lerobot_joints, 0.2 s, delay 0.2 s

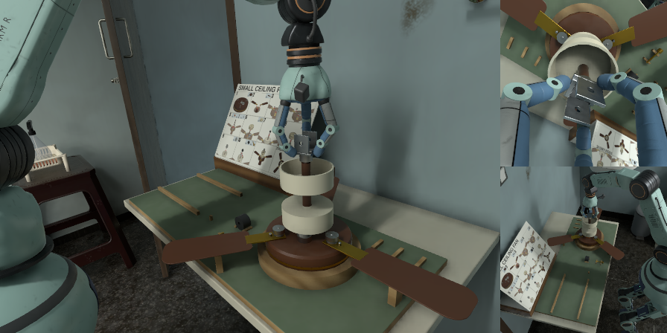R joints 42 21 89 7 63 -130, 380 -335 1018, -1 0 -100, 7 100 0, 36, tips 0 -26 146, 23 13 146, -22 13 146. Torso joints 239. Base. Camera -122 -612 1198, 72 60 -35, 61 -79 -8
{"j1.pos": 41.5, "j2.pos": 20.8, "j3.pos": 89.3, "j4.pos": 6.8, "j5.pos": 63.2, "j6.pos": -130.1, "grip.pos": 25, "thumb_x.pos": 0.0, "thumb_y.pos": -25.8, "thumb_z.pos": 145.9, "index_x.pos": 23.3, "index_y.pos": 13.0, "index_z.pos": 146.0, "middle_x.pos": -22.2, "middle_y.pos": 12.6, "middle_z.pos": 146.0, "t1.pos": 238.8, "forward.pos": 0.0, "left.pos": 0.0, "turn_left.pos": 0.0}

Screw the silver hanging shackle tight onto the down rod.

{"j1.pos": 41.6, "j2.pos": 20.9, "j3.pos": 89.3, "j4.pos": 7.0, "j5.pos": 63.3, "j6.pos": -96.2, "grip.pos": 15, "thumb_x.pos": 0.0, "thumb_y.pos": -17.2, "thumb_z.pos": 143.1, "index_x.pos": 13.2, "index_y.pos": 8.2, "index_z.pos": 142.2, "middle_x.pos": -11.9, "middle_y.pos": 6.8, "middle_z.pos": 141.6, "t1.pos": 238.8, "forward.pos": 0.0, "left.pos": 0.0, "turn_left.pos": 0.0}
